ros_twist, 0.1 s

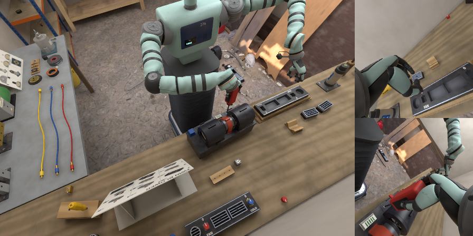R 425 24 278, 1 2 -100, -29 96 1, 35, tips 19 14 105, 16 62 105, 2 61 105. L 468 382 240, 0 0 -100, -99 -17 1, 9, tips 14 -24 91, 15 -55 91, 5 -37 62. Base. Camera 876 -418 992, -52 16 -84, 41 91 -8

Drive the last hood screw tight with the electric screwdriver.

right_twist: {linear: {x: 0.004, y: -0.003, z: -0.002}, angular: {x: 0.00, y: 0.00, z: 0.00}}
right_gripper: {position: 0.020}
right_thumb: {thumb_x: -0.014, thumb_y: -0.003, thumb_z: -0.007}
right_index: {index_x: 0.000, index_y: 0.000, index_z: 0.000}
right_middle: {middle_x: 0.000, middle_y: 0.000, middle_z: 0.000}
left_twist: {linear: {x: 0.000, y: 0.000, z: 0.000}, angular: {x: 0.00, y: 0.00, z: 0.00}}
left_gripper: {position: 0.009}
left_thumb: {thumb_x: 0.000, thumb_y: 0.000, thumb_z: 0.000}
left_index: {index_x: 0.000, index_y: 0.000, index_z: 0.000}
left_middle: {middle_x: 0.000, middle_y: 0.000, middle_z: 0.000}
cmd_vel: {linear: {x: 0.000, y: 0.000}, angular: {z: 0.00}}
